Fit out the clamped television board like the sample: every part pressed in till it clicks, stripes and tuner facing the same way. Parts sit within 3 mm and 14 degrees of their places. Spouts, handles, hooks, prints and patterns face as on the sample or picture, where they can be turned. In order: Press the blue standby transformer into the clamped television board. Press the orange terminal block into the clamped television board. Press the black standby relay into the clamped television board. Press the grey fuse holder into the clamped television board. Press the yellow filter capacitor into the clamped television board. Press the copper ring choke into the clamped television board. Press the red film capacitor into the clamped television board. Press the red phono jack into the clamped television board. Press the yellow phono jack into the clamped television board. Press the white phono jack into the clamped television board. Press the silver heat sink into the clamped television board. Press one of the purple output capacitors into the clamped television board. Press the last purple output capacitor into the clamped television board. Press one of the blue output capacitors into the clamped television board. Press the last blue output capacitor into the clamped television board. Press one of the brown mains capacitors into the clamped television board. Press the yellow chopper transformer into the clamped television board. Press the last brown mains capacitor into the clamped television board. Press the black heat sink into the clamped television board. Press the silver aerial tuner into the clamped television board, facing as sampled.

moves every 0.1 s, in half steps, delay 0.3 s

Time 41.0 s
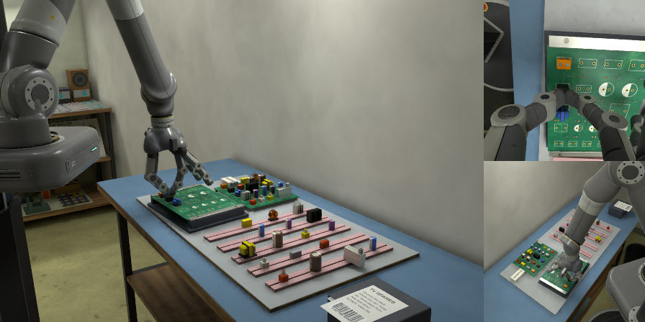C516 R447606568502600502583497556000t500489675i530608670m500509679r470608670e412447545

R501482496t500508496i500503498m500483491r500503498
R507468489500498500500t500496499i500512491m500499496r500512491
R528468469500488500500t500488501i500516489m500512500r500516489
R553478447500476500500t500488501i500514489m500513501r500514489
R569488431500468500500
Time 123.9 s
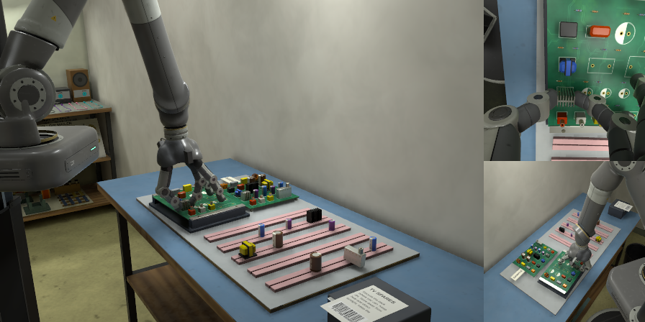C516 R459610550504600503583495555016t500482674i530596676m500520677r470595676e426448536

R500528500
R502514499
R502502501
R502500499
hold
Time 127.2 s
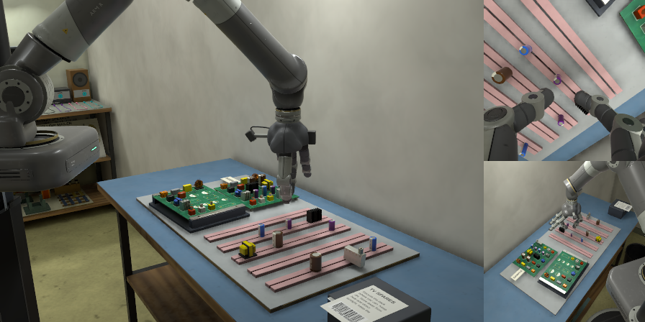C516 R531598530500600503521497598029t500473676i530624657m500525678r470618663e456466517

R559540482501482498500r500504497
R535540490499490498500r500503497
R514532498499496498500
R502520501
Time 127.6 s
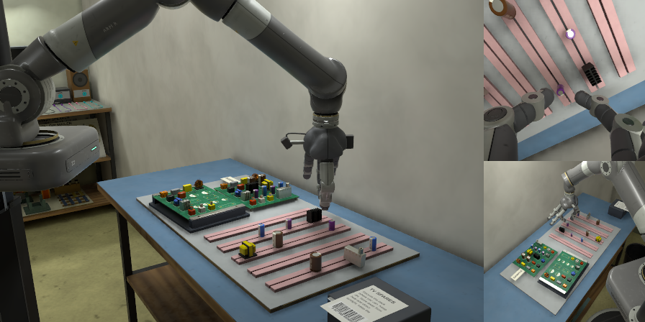C516 R549603524499600504502496600029t500473676i530624657m500525678r470623658e467481513

R498512501
hold
hold
hold
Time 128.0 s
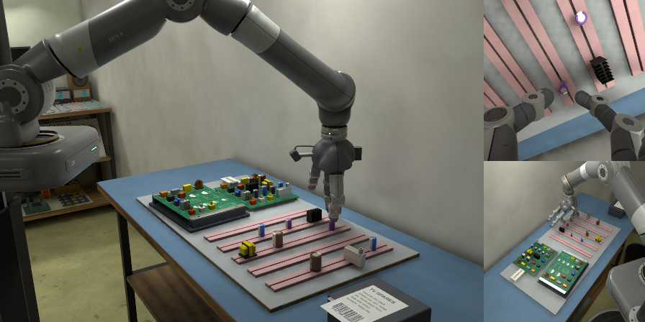C516 R551608524500600503500497600029t500473676i530624657m500525678r470625657e469485513

hold
R502510499500494500500
R504518501500490500500
R504524499
R502524499
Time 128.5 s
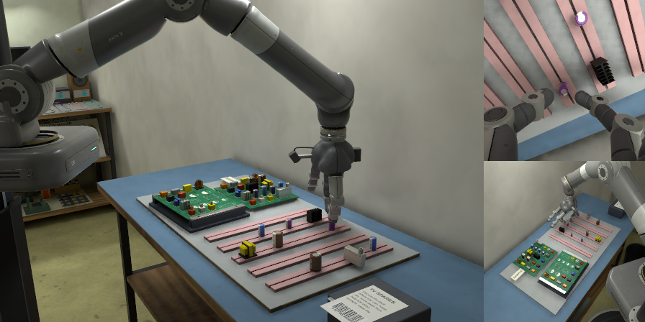C516 R551609524500600503500497600029t500473676i530624657m500525678r470625656e470485513

R500520500
R500514500
R500508500
R500504500
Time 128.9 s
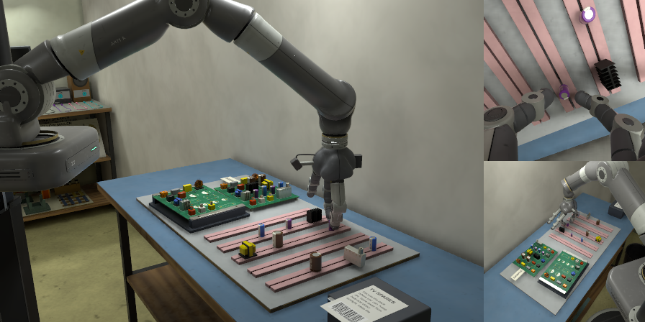C516 R552614524500600503496497600029t500473676i530624657m500525678r470625656e471489513

hold
hold
hold
Rt500505500m500494500
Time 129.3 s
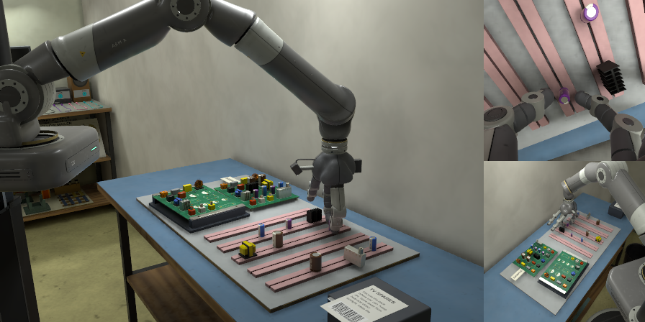C516 R552616524500600503496497600029t500473676i530624657m500525678r470625656e472490513

hold
Rt500505500m500494500
Rt500505500m500494500
Rt500505500m500494500
Rt500505500m500494500
Rt500501500m500498499
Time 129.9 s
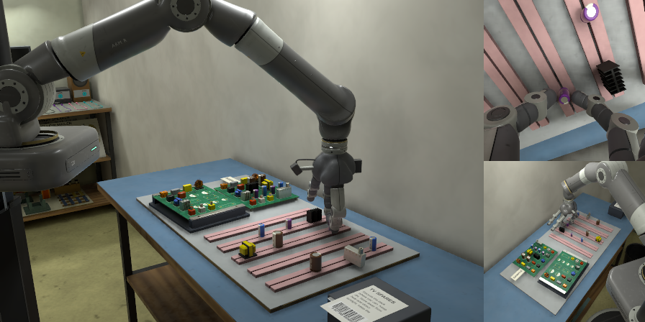C516 R552616524500600503496497600018t500478676i530624657m500519678r470625656e472490513

Rt500509496i500497503m500485493r500496504
Rt500517492i500493506m500472485r500493506
Rt500523489i500493506m500464480r500493506
R500498500i500492506r500492506
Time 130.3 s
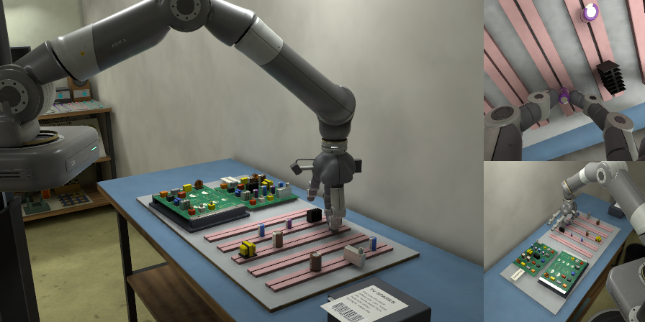C516 R552616524500600503496497600012t500481676i530624657m500516679r470625657e472489513

R500496500i500492506r500492506
R500488500i500492506r500492506
R500474500i500492505r500492505
R490456503500516500500i500493505r500492505
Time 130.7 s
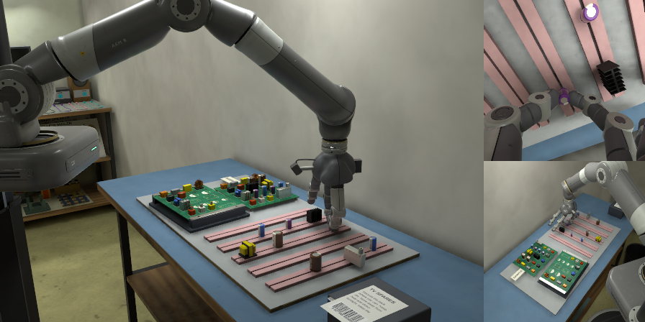C516 R552616524500600503496497600008t500482675i530615665m500514677r470616664e472489513

R475440507500542500500i500495503r500492505
R456440515500564500500i500496502r500492505
R436456525502578499500i500499500
R423476529502584499500t500522489i500498501
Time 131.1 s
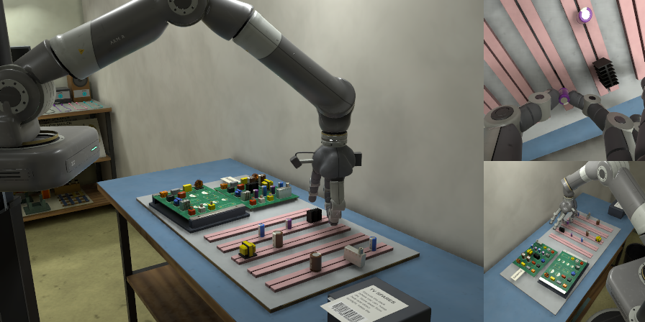C516 R550608524500600503505497600008t500482675i530607671m500514677r470606671e467482514

R419490528501584502500i500496502r500499500e447450553
R417498529501584502500
R417500531501586502500
R417500531500586500500t500522490i500497501r500497501
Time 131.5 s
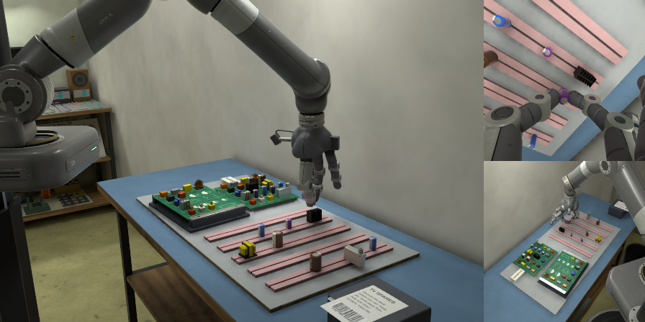C516 R536600530504600504560495579008t500483675i530603673m500514677r470600675e456468523

R417500531500586500500
R417500531501586502500i500497501r500496501
R417500531501586502500i500497501
R419500530498584501500e435486563
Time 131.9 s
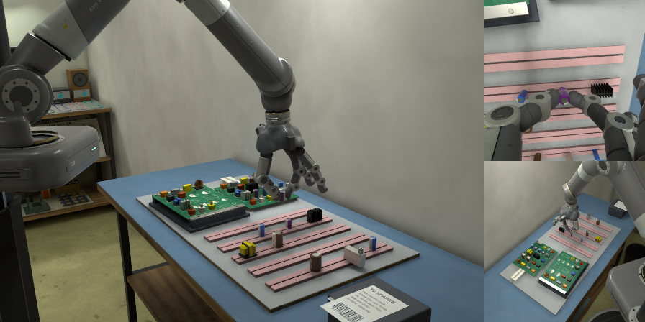C516 R518600536506600502596494526008t500483675i530598675m500514677r470598675e443460535

R418500533498584501500e433492564
R418500535500586500500e432494558
R419502530498586501500
R419502530498584501500
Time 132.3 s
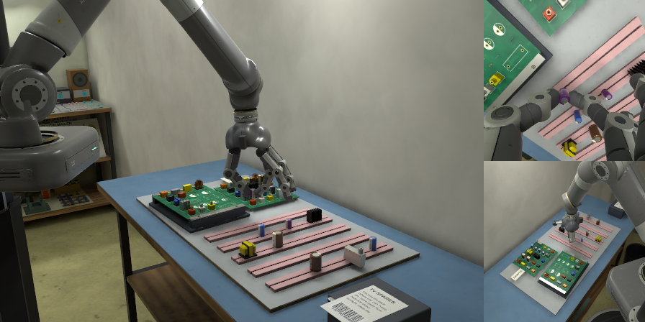C516 R499600543505600498592494461008t500483675i530595676m500514677r470594676e429456547

R418502533498584501500
R421504530498578501500
R428510525500566500500
R446516520500546500500
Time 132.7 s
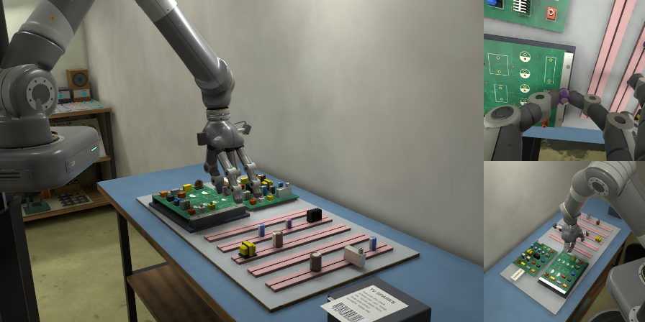C516 R481600550504600495549494413008t500483675i530595676m500514677r470594676e413456559

R468522512498522501500
R485522505501506502500
R496516501
R499506498
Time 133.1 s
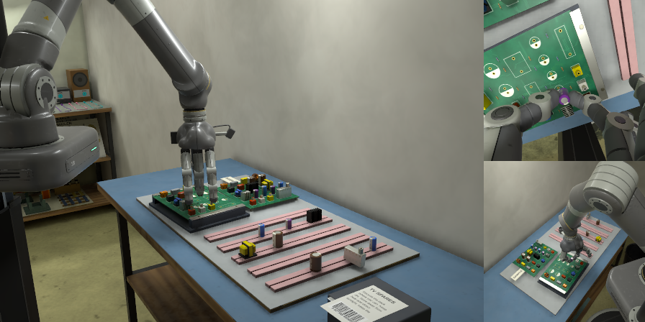C516 R467603555501600493507493401008t500483675i530595676m500514677r470594676e404458565

R500502500
hold
hold
hold
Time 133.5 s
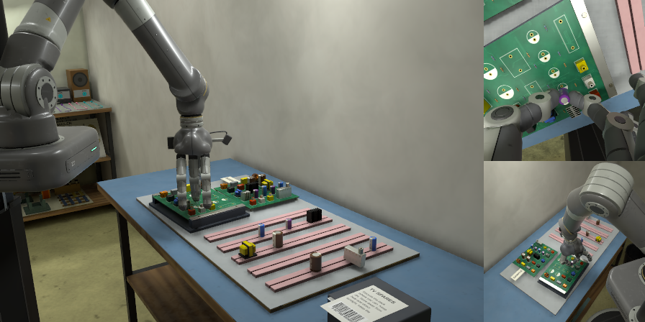C516 R466606556500600494506494400008t500483675i530595676m500514677r470594676e406459565

R498508499
R498516499501500498500
R499514498
R500508500
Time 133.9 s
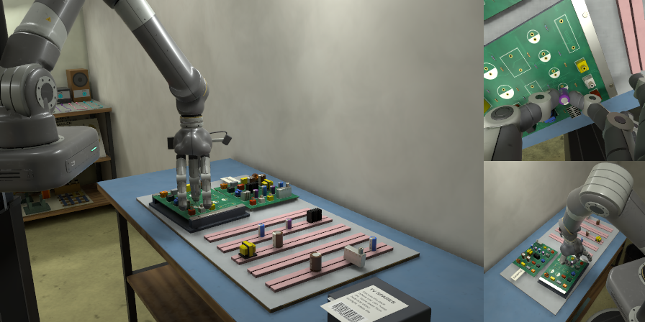C516 R466606556500600494507494400008t500483675i530595676m500514677r470594676e406459566

R500506500
R500506500
R500504500
hold
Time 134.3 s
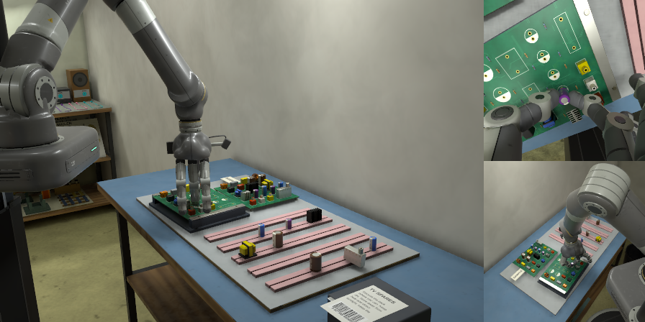C516 R466609555502600494507494400008t500483675i530595676m500514677r470594676e407460566

hold
R500508500
R498518499
R498524499
R498530499
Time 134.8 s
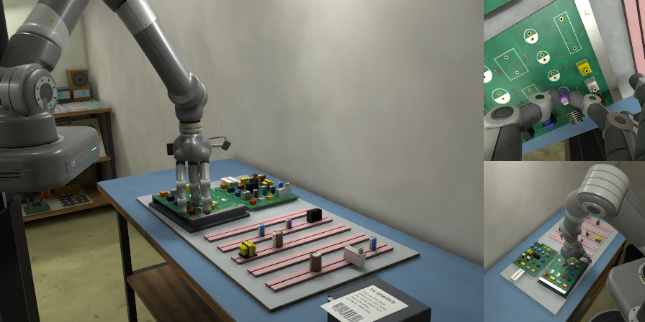C516 R466610555502600494507494400008t500483675i530595676m500514677r470594676e408460566

R498532499
R497532497
R497532497
R497530497
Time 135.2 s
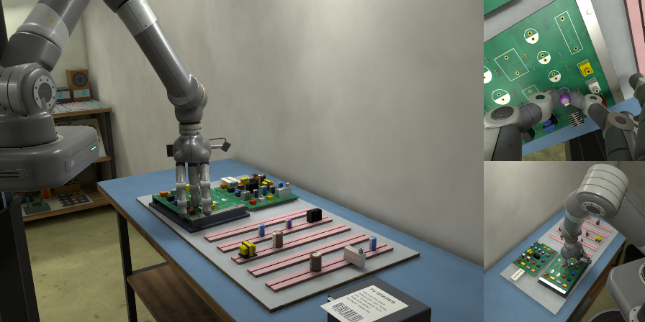C516 R466611556502600495507495400008t500484674i530595676m500515677r470594676e409460566

R499516496
R499502498498498501500
R499502498
R499502498
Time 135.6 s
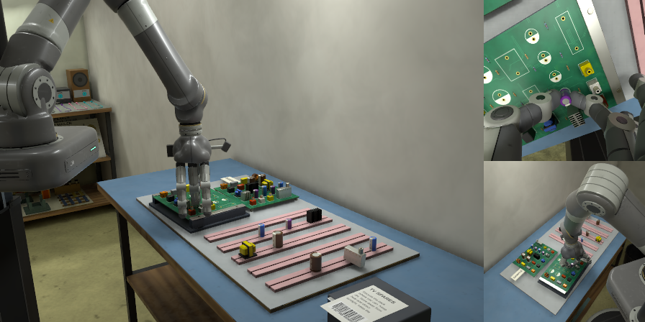C516 R466611556502600495506495400008t500484673i530595676m500515677r470594676e409460566

hold
hold
R500500500t500511495m500481492
Rt500501500m500499500
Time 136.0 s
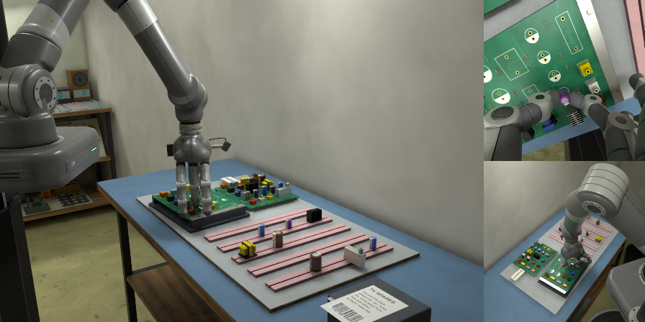C516 R466610555502600495507495400008t500483674i530595676m500515677r470594676e409460566

R500498500t500499500m500501500
Rt500497500m500502500
R499500498t500497499m500503499
R499496498t500497500i500502499m500503500r500502499
R501484498m500503500
R507470496i500508496r500508496
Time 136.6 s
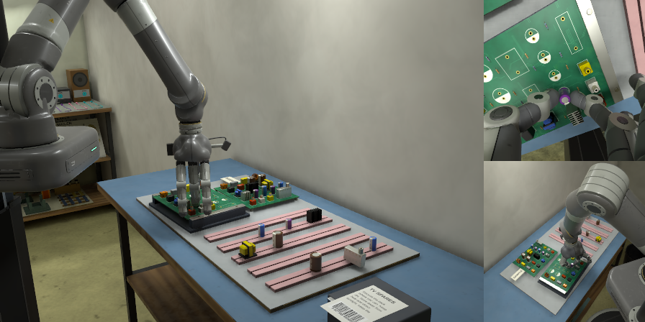C516 R466610555502600495507494400014t500480675i530595676m500518678r470594676e408460566

R531462485500494500500t500498500i500516491m500502500r500515492
R561462474500486500500t500497501i500517490r500521488
R583476463501482502500i500515490m500502501
R594492458501480502500i500512491r500512491e569516488
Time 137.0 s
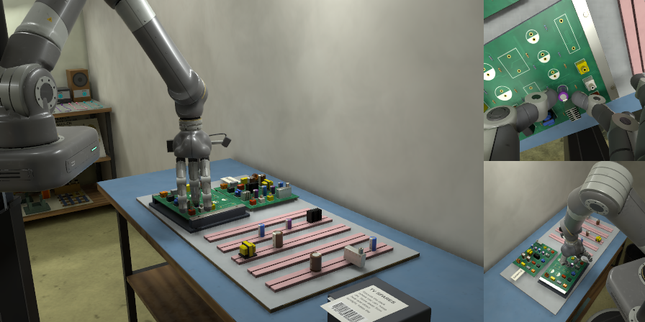C516 R467605554502600495508495400019t500478675i530600673m500521677r470599673e407457563

R597500455501478502500i500510493r500508493e575524486
R597500455500478500500i500507495r500506495e573524480
R595500455502480499500e572524477
R595500455502480499500i500501499
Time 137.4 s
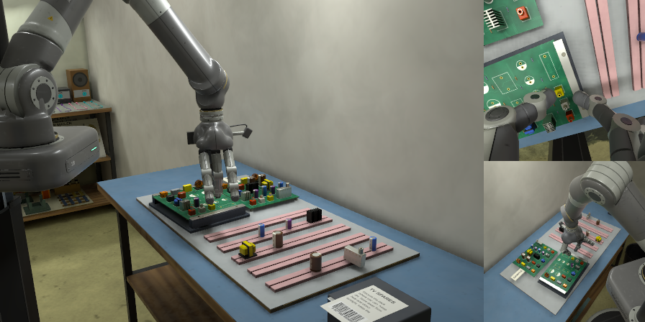C516 R486601546501600495522495403023t500476676i530619661m500523678r470619661e421460559

R596500457502480499500
R594502458502480499500
R582514461502482499500i500503498
R568526469499486498500
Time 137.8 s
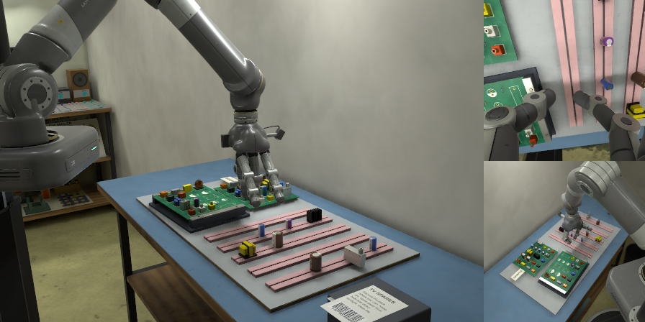C516 R507601536501600496538496408024t500476676i530624658m500523678r470624657e437466553

R542530481499492498500i500502498
R517528493
R504520499
R500512500
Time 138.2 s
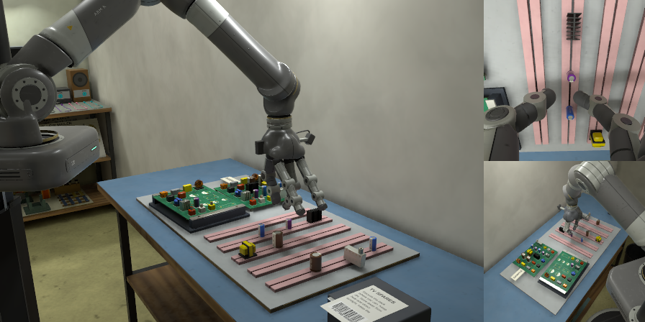C516 R524605529501600497549497413024t500476676i530624657m500523678r470624657e449474549

hold
R498502501
R498500501500498500500
hold
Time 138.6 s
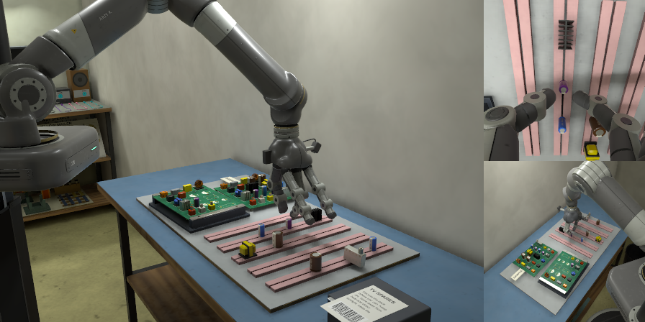C516 R525609528502600497549496413024t500476676i530625657m500523678r470624657e451476548

hold
R500508500
R500518500
R500524500
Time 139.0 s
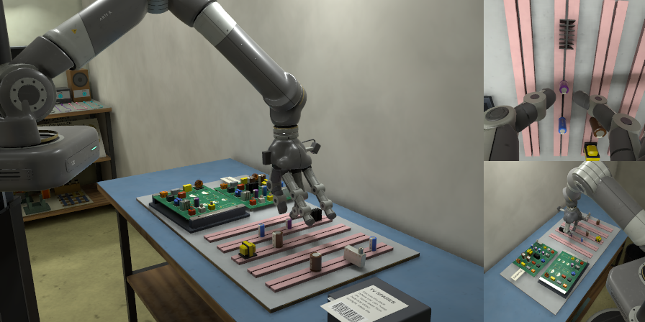C516 R525609528502600497550496413024t500476676i530625657m500523678r470624657e451476548

R499524498
R499520498
R500514500
R500508500
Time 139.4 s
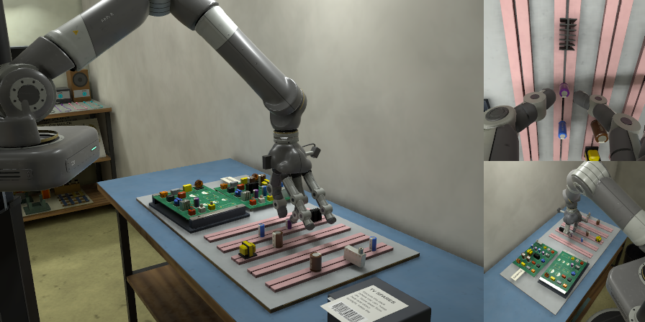C516 R525613528501600497550496414024t500476676i530625657m500523678r470624657e453478549

R500504500
hold
hold
hold
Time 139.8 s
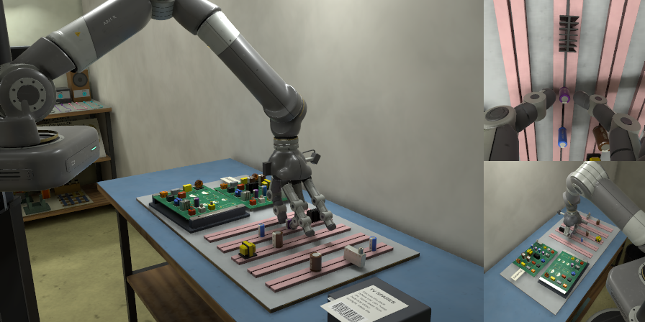C516 R525616528502600497550496414024t500476676i530625657m500523678r470624657e454480549

Rt500504500m500494499
hold
Rt500505500m500495500
Rt500504500m500496500
Rt500504500m500496500
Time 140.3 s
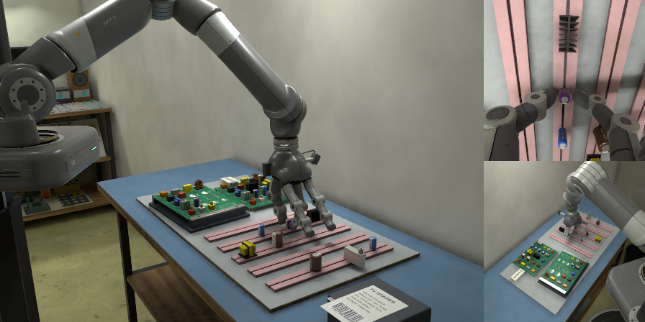C516 R525616528502600497550496414017t500478676i530625657m500519678r470624657e454480549

Rt500501500m500499500
Rt500508496i500496503m500486494r500497502
Rt500517492i500493506m500473486r500493506
Rt500523489i500493506m500465480r500492506
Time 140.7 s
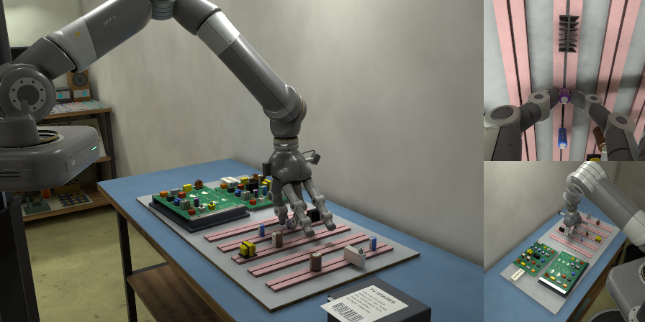C516 R525616528502600497550496414012t500481676i530625657m500517678r470624657e454480549

Ri500492506r500492506
Ri500492506m500466482r500492506
R500496500i500492506r500492505
R500488500i500492505r500492505
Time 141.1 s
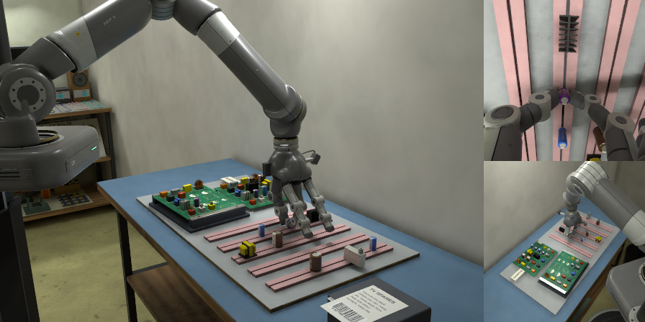C516 R525616528502600497550496414008t500483675i530617663m500515677r470616664e454480549

R500476500i500492505r500492505
R491458505i500492505r500492505
R479438514i500492505r500492505
R459436531499498498500i500493503r500492504
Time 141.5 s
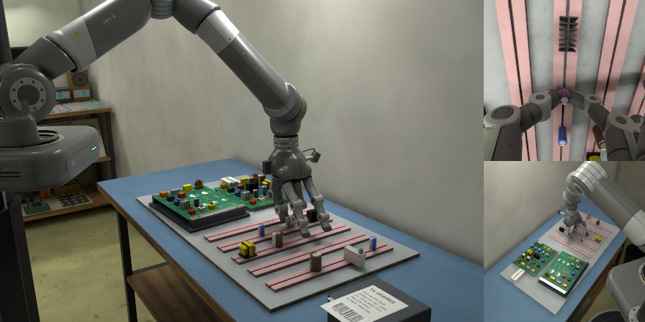C516 R525613528502600497550496414008t500483675i530607670m500515677r470606670e453478548

R439456547498496499500e433456528
R423478558
R418492562498496501500i500497501r500498501
R418498560498496501500
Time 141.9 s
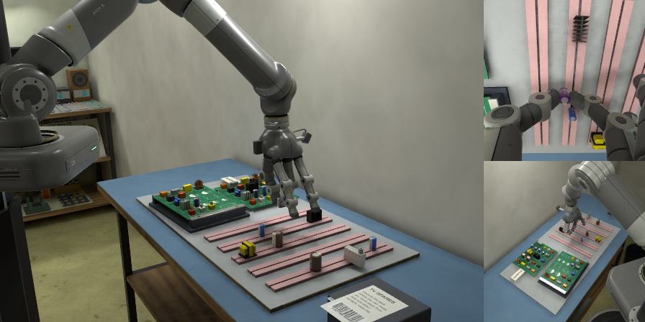C516 R517601535503600497551495414008t500483675i530598675m500515677r470597675e441468551

R418500562
R419502564498498501500
R418502562498496501500
R423504556498496501500
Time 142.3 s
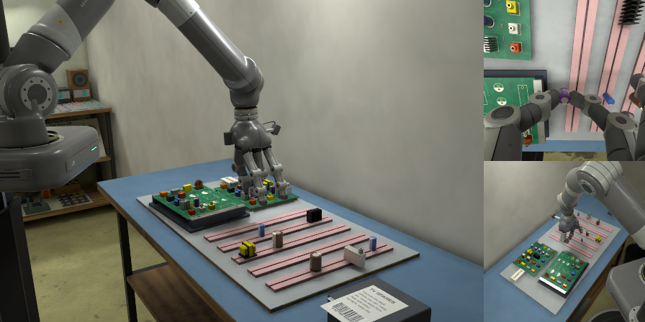C516 R499600548504600495553494415008t500483675i530595676m500515677r470595676e426461557

R433510549
R452518535
R473522521501498502500
R488520508
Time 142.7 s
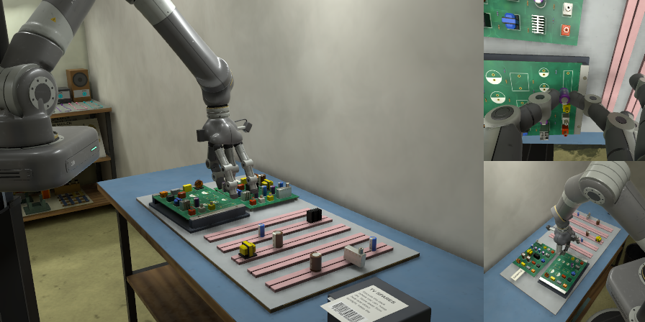C516 R482601561504600494555493417008t500483675i530595676m500515677r470595676e414458561

R499514502
R502508499
R500502500
hold
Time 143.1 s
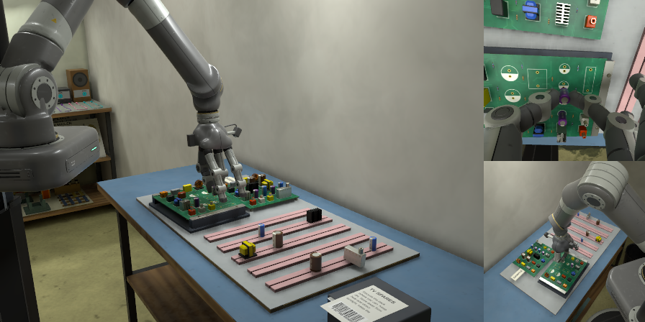C516 R478605564503600494556493417008t500483675i530595676m500515677r470595676e414460563

hold
hold
R501508498
R501516498502500499500
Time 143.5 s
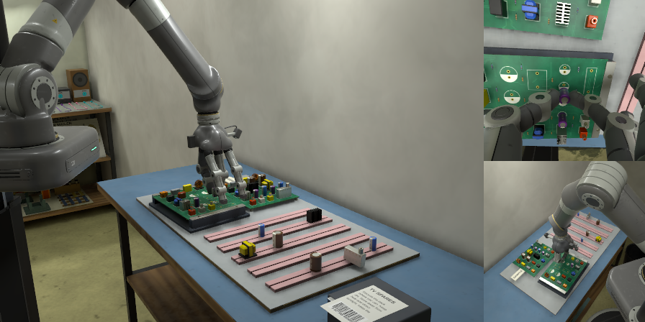C516 R478606564503600494556493417008t500483675i530595676m500515677r470595676e414460563

R499516498
R499510498
R500506500
R500506500
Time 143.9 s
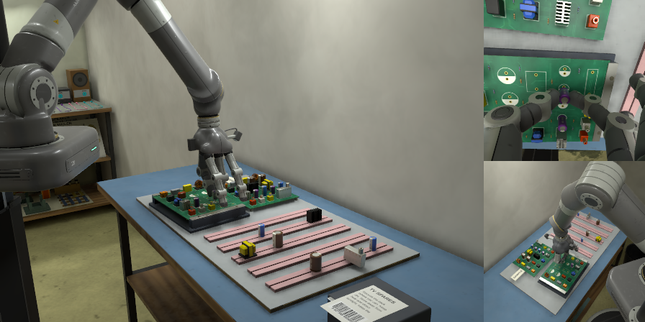C516 R478608563503600495556494417008t500483675i530595676m500515677r470595676e416461564

hold
hold
hold
R500508500
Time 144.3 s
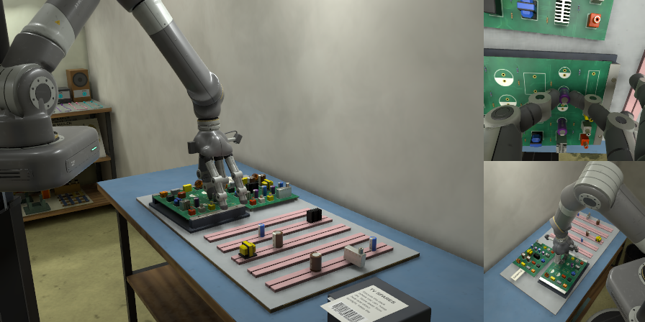C516 R478609563504600495556494417008t500483675i530595676m500515677r470595676e417461564

R498518501
R498524499e508514512
R498528499
R498530499
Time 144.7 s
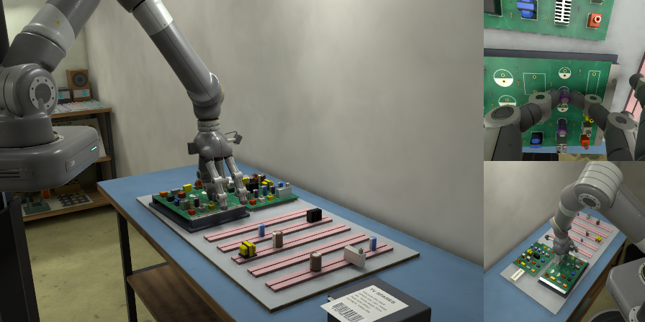C516 R478610563504600495556494417008t500484674i530595676m500515677r470595676e417462564

R499532498
R499532498
R499530498
R499516498
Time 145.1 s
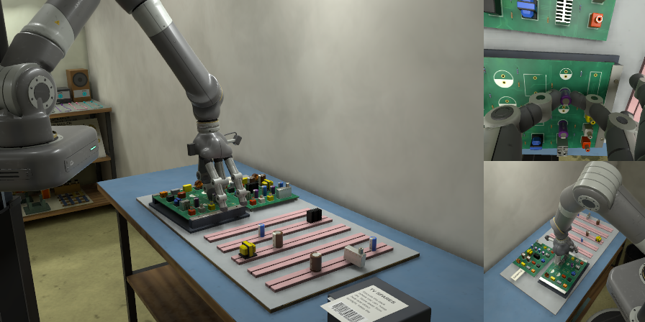C516 R478611564504600496556494417008t500485673i530595676m500516676r470595676e417462565

R499502498
R499500498
hold
hold
R500502500t500511496m500482493
